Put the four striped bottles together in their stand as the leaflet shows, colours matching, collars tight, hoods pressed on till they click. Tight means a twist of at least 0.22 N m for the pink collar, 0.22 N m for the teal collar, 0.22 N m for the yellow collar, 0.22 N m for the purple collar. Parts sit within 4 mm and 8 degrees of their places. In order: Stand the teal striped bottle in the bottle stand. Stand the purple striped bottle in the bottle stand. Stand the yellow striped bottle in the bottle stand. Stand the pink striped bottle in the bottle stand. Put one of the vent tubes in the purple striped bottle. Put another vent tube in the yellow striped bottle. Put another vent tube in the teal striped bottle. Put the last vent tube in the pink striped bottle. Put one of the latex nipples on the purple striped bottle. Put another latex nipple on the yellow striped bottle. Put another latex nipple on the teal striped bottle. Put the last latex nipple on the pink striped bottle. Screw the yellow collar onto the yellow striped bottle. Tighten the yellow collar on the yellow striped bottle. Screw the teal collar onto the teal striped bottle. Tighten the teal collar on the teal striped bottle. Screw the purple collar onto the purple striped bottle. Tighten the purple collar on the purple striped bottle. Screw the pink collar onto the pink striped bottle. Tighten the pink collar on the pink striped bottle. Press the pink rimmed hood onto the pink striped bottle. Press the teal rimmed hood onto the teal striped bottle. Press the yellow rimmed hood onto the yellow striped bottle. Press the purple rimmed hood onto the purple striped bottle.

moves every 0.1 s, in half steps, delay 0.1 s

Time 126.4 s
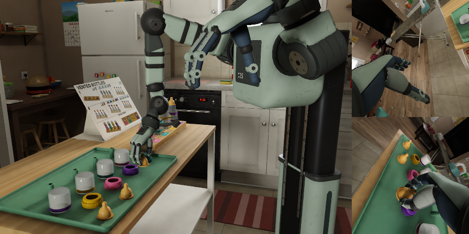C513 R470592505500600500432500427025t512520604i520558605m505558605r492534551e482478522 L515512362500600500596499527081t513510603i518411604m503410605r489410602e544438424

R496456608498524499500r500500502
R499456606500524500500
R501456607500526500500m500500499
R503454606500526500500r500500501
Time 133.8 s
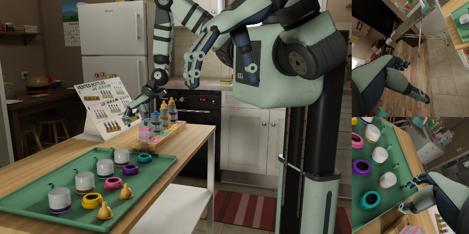C513 R460573536500600500403500477050t512508605i519570605m506570605r491534556e492458534 L515512363501600500596499527081t513510603i518411604m503410605r489410602e544438425

R494518391500468500500
R496520390499468502500
R500522391500470500500e498522426
R502524392500470500500e500526425
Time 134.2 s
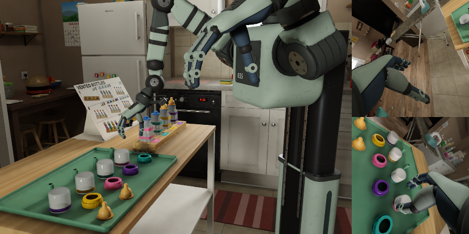C513 R459577512500600500411500455050t512508605i519570605m506570605r491534556e491462519 L515511363501600500596499527081t513510603i518411604m503410605r489410602e544438425

R503526394500470500500e503528430
R503528394498472499500e504530440
R505530395498474499500e499530464
R507532395499474502500e494530473
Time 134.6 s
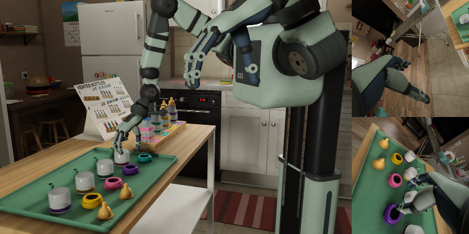C513 R460584489501600500422501438050t512508605i519570605m506570605r491534556e491468507 L515512362501600500596499527081t513510603i518411604m503410605r489410602e544438425

R506532399499476502500e489534480
R505528408500478500500e490534484
R506524418500482500500e488534492
R505520435499486502500e490530491
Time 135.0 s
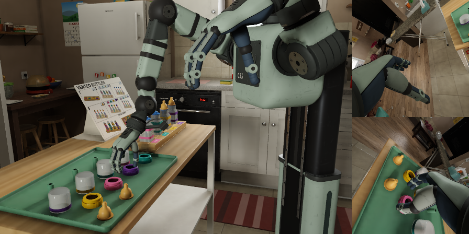C513 R461591467500600500434500425050t512508605i519570605m506570605r491534556e489475503 L515512362501600500596499527081t513510603i518411604m503410605r489410602e544438424

R504514453499490502500e492526493
R504508474500494500500
hold
hold
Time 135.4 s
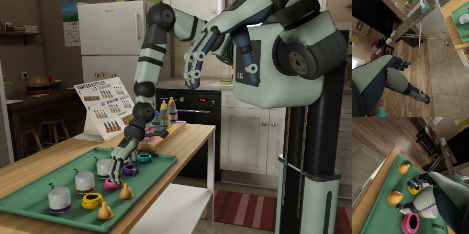C513 R462592462500600501437501423050t512508605i519570605m506570605r491534556e489478502 L515512362501600500596499527081t513510603i518411604m503410605r489410602e544438424

hold
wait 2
R500498506
hold
hold
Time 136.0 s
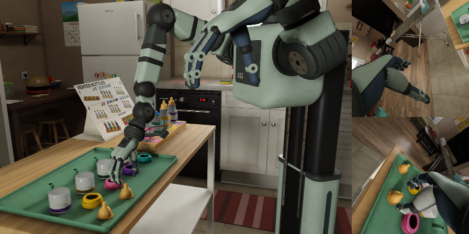C513 R461592462500600501437500423050t512508605i519570605m506570605r491534556e488478502 L515512362501600500596499527081t513510603i518411604m503410605r489410602e544438424

hold
R499514502t501504500i500497500m500497500
R499530504t501507500i500493500m500494500
R501540502t500510500i500490500m500491500
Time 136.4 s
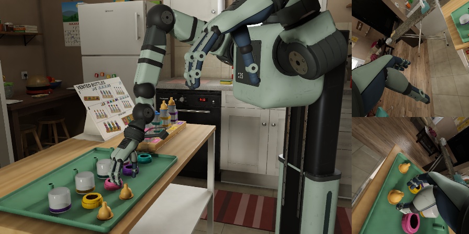C513 R461597463500600501437501423041t513512605i519566605m505566605r491534556e487481502 L515512362500600500596499527081t513510603i518411604m503410605r489410602e544438424

R501542502t500505500i500495500m500496500
R501536502t500504500i500496500m500496500
R501528502t500501500i501500500m500500501
R501514502t500505499i500498500m500498500r500500499
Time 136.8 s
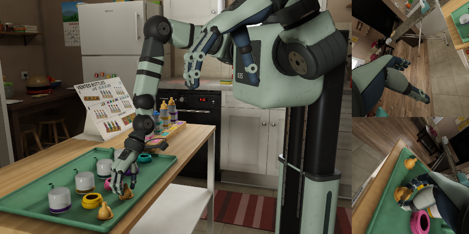C513 R461603463500600500437500423032t513517605i520561605m505562605r491534556e486488501 L515512362501600500596499527081t513510603i518411604m503410605r489410602e544438424

Rt501510498i500494499m500495499r500500497
R502498501t501512497i499493499m500493498
Rt501510498i499493499
Ri499493499r500500498
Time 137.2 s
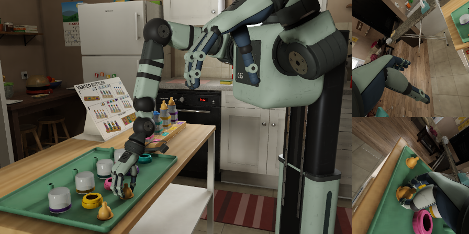C513 R461604463500600500437500423024t513522603i520559605m506558604r492534553e486489501 L515512362500600500596499527081t513510603i518411604m503410605r489410602e544438424

R501496504t500506499i500495499m500497500r500500498
R500478513t500503500i500497500m500499501r500500498
R499458525500504500500t500501500i500499500r500500498
R498452554500510500500t500499500m500501500r500501498
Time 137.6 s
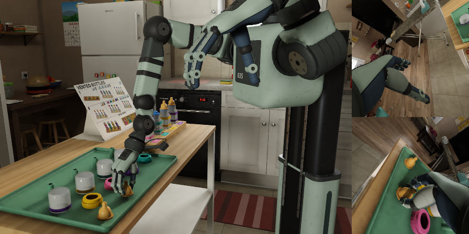C513 R461600465500600500436500423022t513522604i520557605m506557605r492534550e486485502 L515512362501600500596499527081t513510603i518411604m503410605r489410602e544438424

R498454583498514499500r500501500
R498458602498516499500t500499500i500499500r500500501
R496462608500518500500t500501500m500499500r500500502
R498462610500520500500r500499502
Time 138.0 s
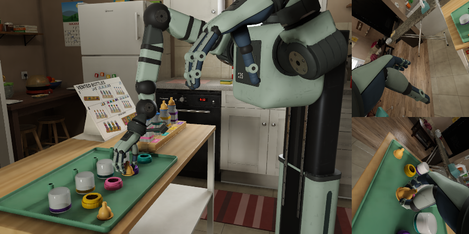C513 R460591484500600500427500431025t512520604i520558605m506558605r492535551e485475514 L515512363500600500596499527081t513510603i518411604m503410605r489410602e544438424

R498462608500522500500r500499502
R500462609500524500500t501501500r500500502
R502462609500524500500r500500502
R504462608500524500500
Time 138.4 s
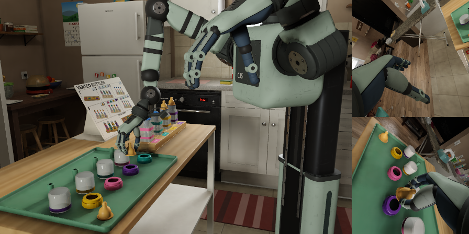C513 R459583507500600500417500445025t513520604i520558606m506557605r492534553e486467530 L515512362501600500596499527081t513510603i518411604m503410605r489410602e544438424

R506462609500524500500t500501500
R509462607500524500500
R509462607500524500500
R511464608500524500500
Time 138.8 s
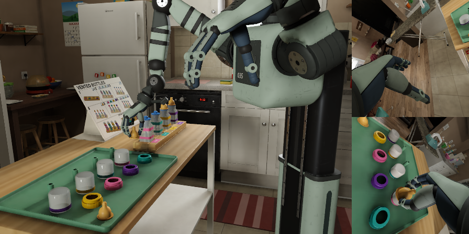C513 R460575530500600500408500460026t513519604i520558606m506557605r492534554e492459546 L515511363501600500596499527081t513510603i518411604m503410605r489410602e544438424

R515464607500524500500
R517468608501524498500
R519472608501526498500r500500501
R521476609500526500500
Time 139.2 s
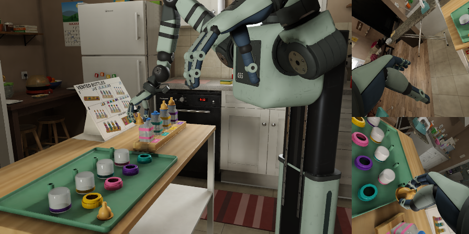C513 R462568554500600500402500478026t513519604i520558606m506557605r492534554e502454559 L515511363501600500596499527081t513510603i518411604m503410605r489410602e544438424

R523480610502524501500
R525486610502524501500
R527492611500524500500
R529498611500522500500
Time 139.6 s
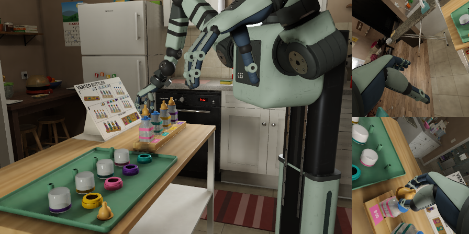C513 R467565577500600500400500496026t513519604i520558606m506557605r492534555e509453569 L515511363501600500596499527081t513510603i518411604m503410605r489410602e543438424

R530502607500522500500e502520528
R528504599502520501500e495522522
R526504585502516499500
R521504567500512500500
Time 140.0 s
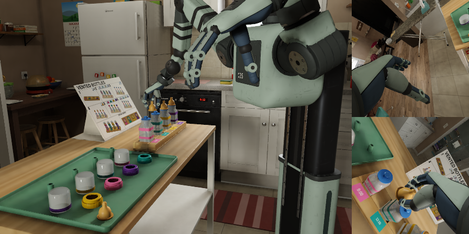C513 R472566599500600500401500510026t513519604i520558606m506557605r492534555e510457575 L515511363501600500596499527081t513510603i518411604m503410605r489410602e543438424

R518502551500508500500
R510500528
R504498507502502501500
hold
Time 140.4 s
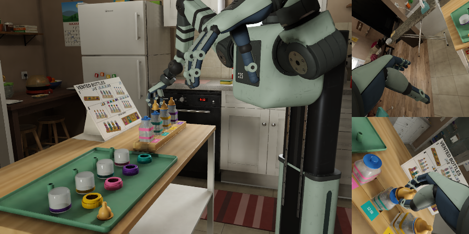C513 R474567606500600500401500514026t513519604i520558606m506557605r492534555e512459578 L515511363501600500596499527081t513510603i518411604m503410605r489410602e543438424

hold
hold
hold
hold
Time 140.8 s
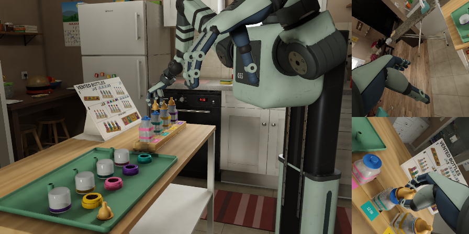C513 R474567606500600500401500514026t513519604i520558606m506557605r492534555e512459578 L515511363501600500596499527081t513510603i518411604m503410605r489410602e543438424

R504498495
R504498495
hold
hold
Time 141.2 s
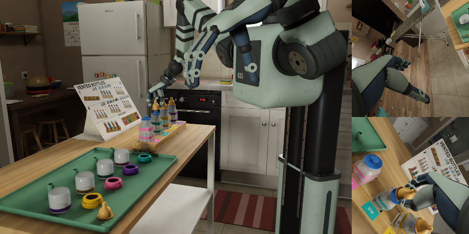C513 R474567605500600500401500514026t513519604i520558606m506557605r492534555e512459578 L515511363501600500596499527081t513510603i518411604m503410605r489410602e543438424

hold
R501500498
R501504498
R501508498
R501510498500502500500
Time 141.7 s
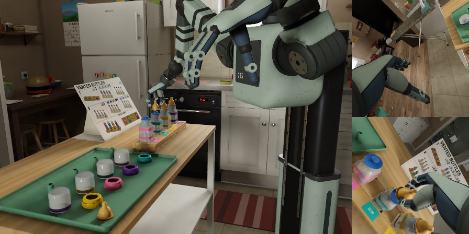C513 R474568605500600500401500515026t513519604i520558606m506557605r492534555e511459579 L515511363501600500596499527081t513510603i518411604m503410605r489410602e543438424

R502512499500516500500
R502512501502530501500
R502510499502536501500
R502508499500538500500
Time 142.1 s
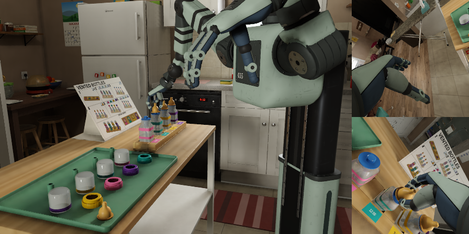C513 R474571605500600501405500532026t513519604i520558606m506557605r492534555e509460577 L515511363501600500596499527081t513510603i518411604m503410605r489410602e543438424

R502506499500538500500
R502504501500536500500
R502502499500522500500
hold
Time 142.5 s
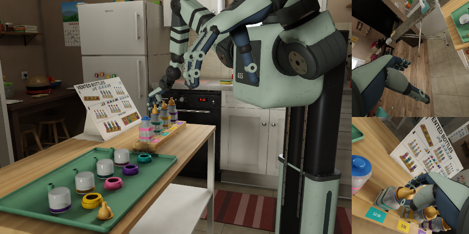C513 R474572605500600500415500553026t513519604i520558606m506557605r492534555e506459573 L515511363501600500596499527081t513510603i518411604m503410605r489410602e543438424

hold
hold
Rt500501500i500499500
R502500501500502500500t499500500i500499500
Rt500499500i500501500m500501500
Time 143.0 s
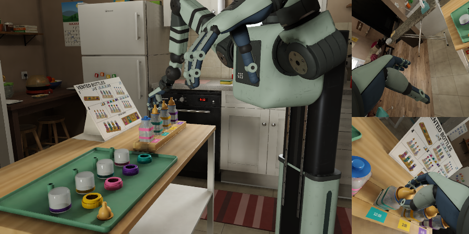C513 R474572605500600500415500553026t513519604i520558606m506557605r492534555e506459573 L515511363501600500596499527081t513510603i518411604m503410605r489410602e544438424

R502498499500500500500t500499500
Rt500499500i500502500m500502500
Rt500498500i500502500m500502500
Rt500495500i500505500m500506500
R502494499t500492500i500509500m500509500
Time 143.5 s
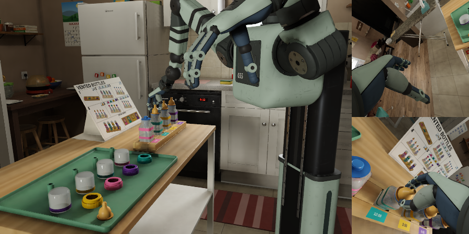C513 R474572605500600500416500554030t512517605i520560606m506560605r492534555e506459573 L515511363501600500596499527081t513510603i518411604m503410605r489410602e543438424

R502474499t500491500i500510500m500510500
R500452494500498500500t500494500
R494444473500494500500r500500501
R485450447500490500500
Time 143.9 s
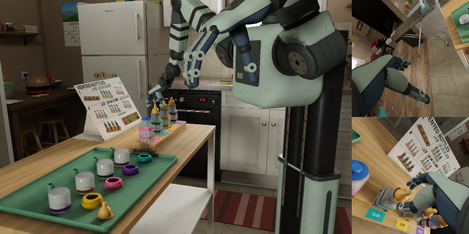C513 R473566605501600500415500553049t512508605i520570606m506570605r492534555e508453568 L515511363501600500596499527081t513510603i518411604m503410605r489410602e544438424

R474474421500486500500
R469502405500482500500
R467518398500480500500
R465520395500478500500
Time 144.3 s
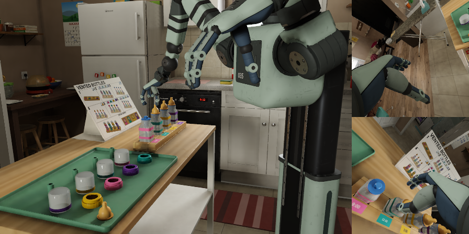C513 R468562587501600500410500543050t512508605i520571606m506570605r492534556e505450557 L515512363501600500596499527081t513510603i518411604m503410605r489410602e543438424

R467520396500476500500
R470520394499476502500
R472518393499474502500
R474518394500474500500
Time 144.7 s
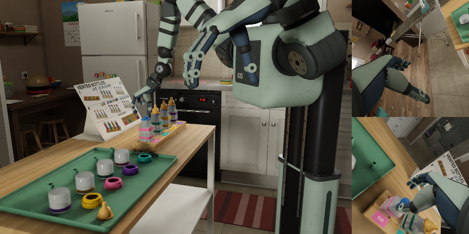C513 R460567562500600501403500524050t512508605i520571606m506570605r492534556e498453545 L515511363501600500596499527081t513510603i518411604m503410605r489410602e544438424

R474520394498474499500
R474520394498474499500
R476520394500474500500
R480520395499472502500
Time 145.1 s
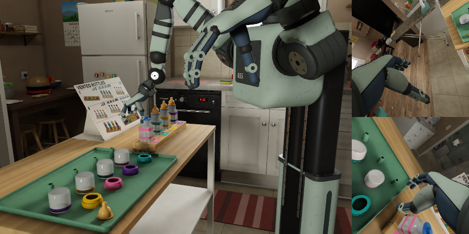C513 R455571542501600500400501507050t512508605i520571606m506570605r492534556e493456531 L515511363501600500596499527081t513510603i518411604m503410605r489410602e544438424

R483520392499472502500
R483518392500472500500
R487520391500472500500
R489520392499472502500
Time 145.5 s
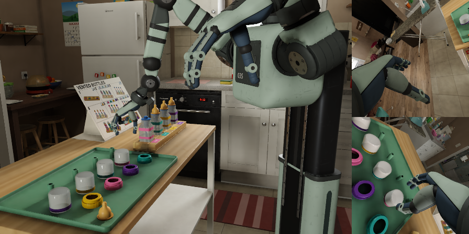C513 R451576518500600501401501486050t512508605i520571606m506570605r492534556e492461517 L515511363501600500596499527081t513510603i518411604m503410605r489410602e544438425

R491520393498472499500
R493520393498472499500
R496518392499474502500
R499520393499474502500e497528468
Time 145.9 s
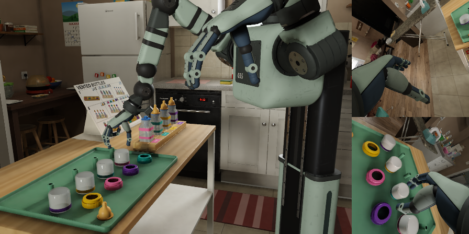C513 R449581492500600500407500464050t512508605i520571606m506570605r492534556e493466506 L515512363501600500596499527081t513510603i518411604m503410605r489410602e544438425

R502520392500474500500e492530479
R501520394500474500500e488534486
R503520394500474500500e485540489
R503520394500476500500e485544487
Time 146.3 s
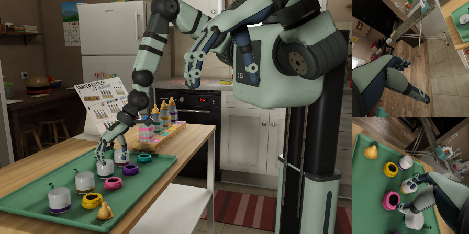C513 R450585471500600501414501449050t512508605i520571606m506570605r492534556e491473502 L515512362500600500596499527081t513510603i518411604m503410605r489410602e544438425

R506520393499478502500e486550485
R508520394499478502500e487556481
R508518404498480499500e492554479
R507514416498484499500e496550478
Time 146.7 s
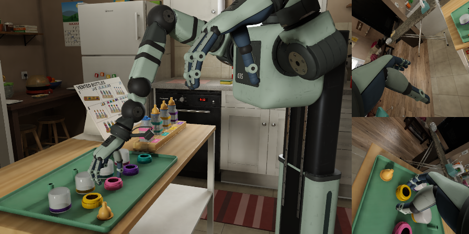C513 R451590446500600500425500434050t512508605i520571606m506570605r492534556e488484498 L515512362500600500596499527081t513510603i518411604m503410605r489410602e544438425

R505512435500488500500e496546484
R505510451499490502500e497540491
R504504474e495528496
Re498510499
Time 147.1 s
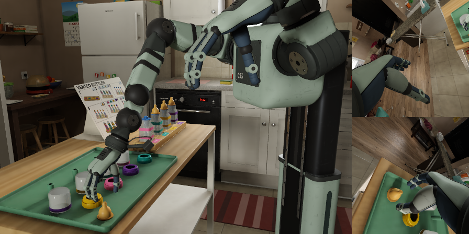C513 R452593435500600500429500429050t512508605i520571606m506570605r492534556e488491496 L515512362501600500596499527081t513510603i518411604m503410605r489410602e544438425

hold
hold
hold
hold
R501500504
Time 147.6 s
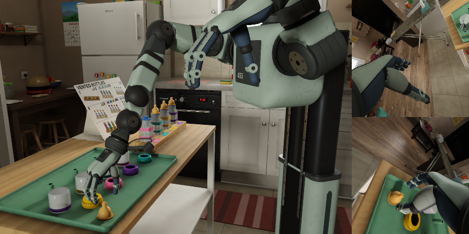C513 R452592435500600500429500429050t512508605i520571606m506570605r492534556e488491496 L515512362501600500596499527081t513510603i518411604m503410605r489410602e544438425

R500500506
hold
hold
hold
R499512502t500504500i500498500m500497500
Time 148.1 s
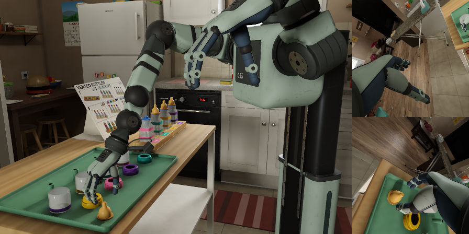C513 R452593435500600500429500429050t512508605i520571606m506570605r492534556e488491496 L515512362501600500596499527081t513510603i518411604m503410605r489410602e544438425

R498528501t500507500i500494500m500493500
R499540502t500510500i500491500m500490500
R499542502t500504500i500495500m500495500e496546501
R501536502t500504500i500495500m500496500e494542505
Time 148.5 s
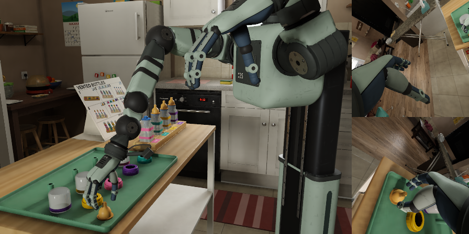C513 R451600435500600500429500429034t512516605i520563606m506562605r492534556e487498496 L515512362501600500596499527081t513510603i518411604m503410605r489410602e544438425

R501526502500500500500t500501500i500498500m500499500e493536508
R501512502t501505499i500496499m499497499r500500499e498520501
Rt500502500i500498500m500499500r500499500e498512499
Rt500503500i500497500m500499500r500500499
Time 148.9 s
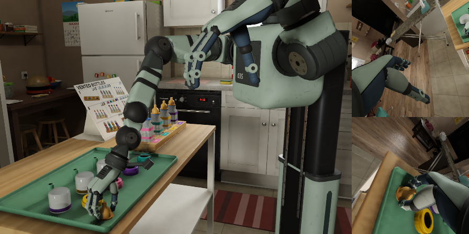C513 R451604435500600500429500429029t513518604i520560605m505560605r492534555e486502496 L515511362501600500596499527081t513510603i518411604m503410605r489410602e544438425

Rt501507499i499496500m500497500r500500499
Rt501511498i499494499m500495499r500500497
R503494505t501507498i499496499m500497499
R503478511t500505499i500495499m500497499r500500498
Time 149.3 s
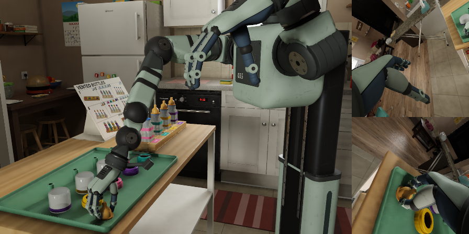C513 R451604435500600500429500429024t513522604i520558605m505558605r492534553e486502497 L515512362501600500596499527081t513510603i518411604m503410605r489410602e544438425

R503460526500504500500t500502500i500497500m500498500r500500498
R501454557500508500500t500501500m500499500
R503460585500512500500t500501500r500501499
R504464604498514499500t500501500i500499499r500501500e487440555
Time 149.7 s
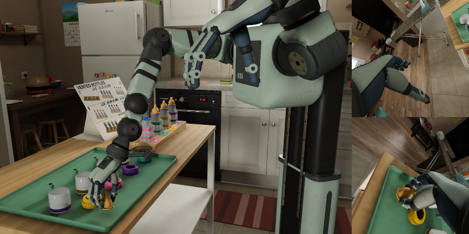C513 R451597443500600500427500432024t513521604i520557606m505557605r492534551e484491504 L515512362500600500596499527081t513510603i518411604m503410605r489410602e544438425

R506466611500516500500t499500500m500501500r500500501e492440560
R506468611500518500500r500500502
R506470611501518498500
R508468611501518498500
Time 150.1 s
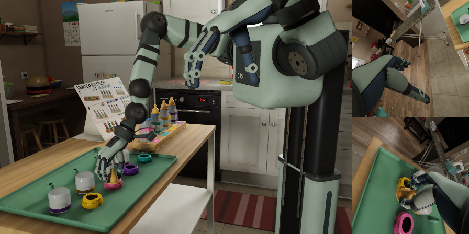C513 R452589469500600500418500443025t512520604i520557605m506558605r492534553e482479518 L515512362501600500596499527081t513510603i518411604m503410605r489410602e544438424

R508468611500520500500t501500500r500500501
R508468609500520500500i500499500
R510468610500520500500
R512468610501520498500r500500501
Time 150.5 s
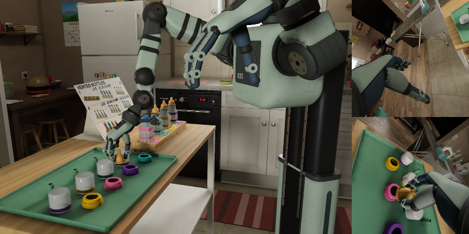C513 R453582492499600500411499455026t512519605i520558605m506558605r492534554e484471534 L515512363501600500596499527081t513510603i518411604m503410605r489410602e544438424

R512468610501520498500
R512468610500520500500
R515468609500522500500
R515468609500522500500e546478589
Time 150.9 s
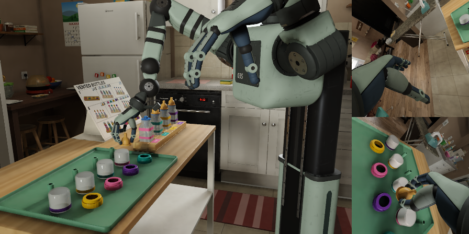C513 R455576513500600500405500467027t512519605i520558605m505558605r492534554e491464553 L515512363501600500596499527081t513510603i518411604m503410605r489410602e544438424

R515468607500520500500e554480590
R519472608500520500500e562482584
R519474608502518499500e568484573
R519476608502518499500e570486565
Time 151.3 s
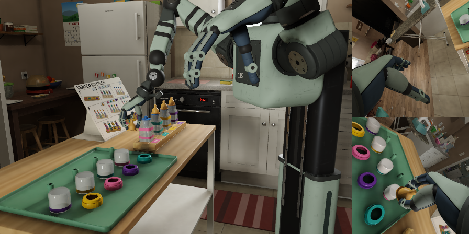C513 R458570536500600499402500482027t512519605i520558605m505558605r492534554e505460572 L515512363501600500596499527081t513510603i518411604m503410605r489410602e544438424

R522480607500518500500e562482544
R523486610500518500500e543474511
R521488609502518501500e521470486
R519494600502516501500e506480481
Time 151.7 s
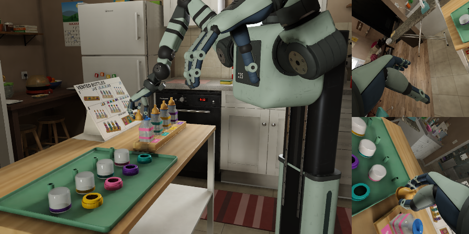C513 R461566560500600500400500495027t512519605i520558605m505558605r492534554e515455576 L515511363500600500596499527081t513510603i518411604m503410605r489410602e544438424

R519498589500514500500e494492486
R516502572500510500500e487500488
R512502556502508501500e484504491
R510502530e489504495
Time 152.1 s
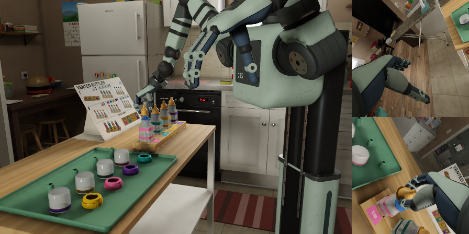C513 R464566577500600500400500504027t512519605i520558605m505558605r492534554e513454574 L515512363501600500596499527081t513510603i518411604m503410605r489410602e543438424

R505500510
hold
hold
hold
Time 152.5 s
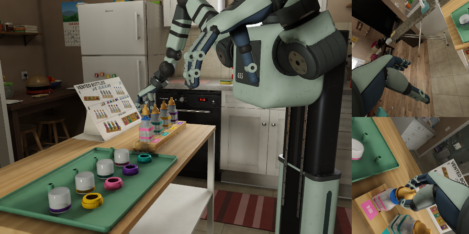C513 R465567580500600500400500506027t512519605i520558605m505558605r492534554e513454574 L515511363501600500596499527081t513510603i518411604m503410605r489410602e543438424

hold
R503498497
hold
R501498496
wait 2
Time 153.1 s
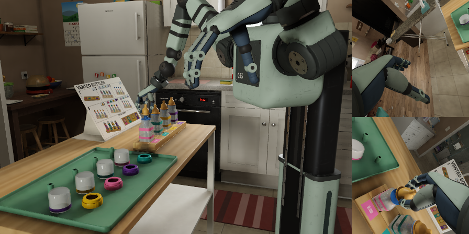C513 R465567579500600500400500506027t512519605i520558605m505558605r492534554e513454574 L515511363501600500596499527081t513510603i518411604m503410605r489410602e544438424

hold
R502500501e493502496
R501504502e486506491
R501508502e480508492
R502510501500502500500e480510492
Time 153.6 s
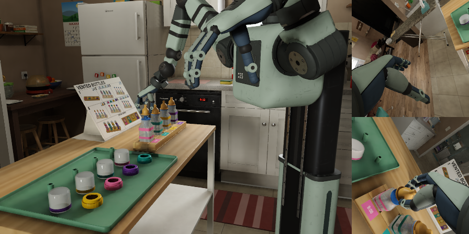C513 R465568580500600500400500506027t512519605i520558605m505558605r492534554e510455572 L515511363501600500596499527081t513510603i518411604m503410605r489410602e544438424

R502512499500516500500e480508490
R502514499500530500500e478506483
R502512499499536502500e476504476
R504510499502538501500e474504469
